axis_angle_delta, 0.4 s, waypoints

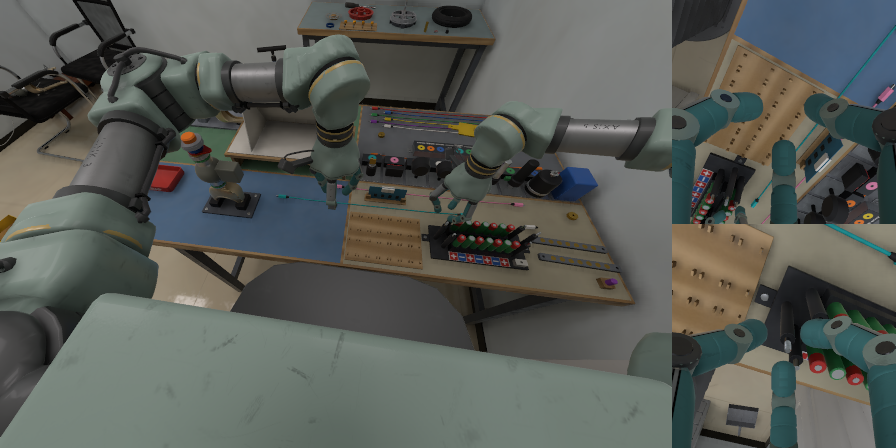R 466 -234 128, 0 0 -100, -12 -99 0, 27, tips 0 -22 147, 18 11 146, -19 11 147. L 405 56 222, 0 0 -100, 50 87 0, 33, tips 0 24 146, 21 -12 146, -22 -13 147. Base. Camera 93 8 615, 51 8 -86, 14 -99 0

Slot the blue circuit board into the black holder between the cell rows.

right position: 6.4 8.8 -0.9; rotation: 0.00 0.00 -1.00 49.7; gripper: 2.7; thumb: 0.0 0.0 0.0; index: 0.0 0.0 0.0; middle: 0.0 0.0 0.0
left position: 0.0 0.0 0.0; gripper: 3.3; thumb: 0.0 0.0 0.0; index: 0.0 0.0 0.0; middle: 0.1 0.0 0.0
